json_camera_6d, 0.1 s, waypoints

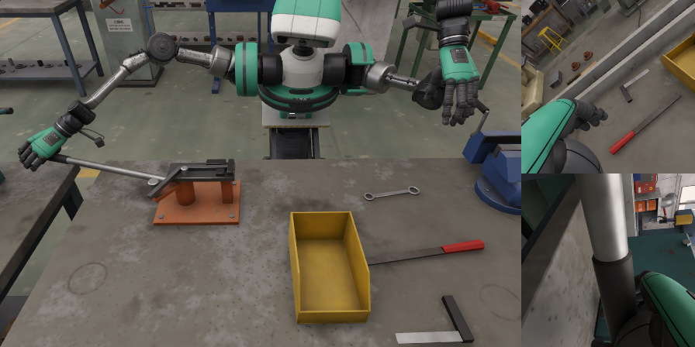R -717 -30 1064, -71 52 48, -20 51 -84, 23, tips 15 26 124, 21 65 125, 4 64 125, -12 65 122, -28 67 109. L 423 -157 790, 0 78 63, -2 -63 78, 96, tips 15 12 123, 21 -106 124, 4 -106 125, -13 -107 122, -28 -104 102. Camera 707, 0 -77 -64
{"right": {"position": [-0.717, -0.030, 1.064], "rotation": [0.678, 0.691, 0.251, -0.204, 0.506, -0.838], "gripper": 0.023, "thumb": [0.015, 0.026, 0.124], "index": [0.021, 0.065, 0.125], "middle": [0.004, 0.064, 0.125], "ring": [-0.012, 0.065, 0.122], "little": [-0.028, 0.067, 0.109]}, "left": {"position": [0.423, -0.157, 0.790], "rotation": [-1.000, 0.008, -0.016, -0.018, -0.630, 0.777], "gripper": 0.096, "thumb": [0.015, 0.012, 0.123], "index": [0.021, -0.106, 0.124], "middle": [0.004, -0.106, 0.125], "ring": [-0.013, -0.107, 0.122], "little": [-0.028, -0.104, 0.102]}}

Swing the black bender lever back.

{"right": {"position": [-0.714, -0.021, 1.051], "rotation": [0.664, 0.704, 0.253, -0.231, 0.515, -0.826], "gripper": 0.009, "thumb": [0.018, 0.054, 0.117], "index": [0.021, 0.065, 0.125], "middle": [0.004, 0.064, 0.125], "ring": [-0.012, 0.065, 0.122], "little": [-0.028, 0.067, 0.109]}, "left": {"position": [0.423, -0.157, 0.790], "rotation": [-1.000, 0.006, -0.009, -0.011, -0.636, 0.772], "gripper": 0.096, "thumb": [0.015, 0.012, 0.123], "index": [0.021, -0.106, 0.124], "middle": [0.004, -0.106, 0.125], "ring": [-0.013, -0.107, 0.122], "little": [-0.028, -0.104, 0.102]}}
